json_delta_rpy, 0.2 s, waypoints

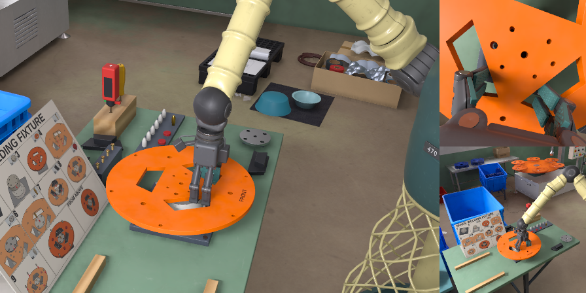R 739 -201 95, 0 0 -100, -64 -77 0, 92. Base. Camera 1308 813 911, -44 -74 -51, -88 46 9

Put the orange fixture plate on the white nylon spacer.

{"arm": {"position": {"x": -0.5, "y": 0.5, "z": 0.5}, "rotation": {"roll": -0.9, "pitch": -1.4, "yaw": 0.0}, "grip": 0.74}}
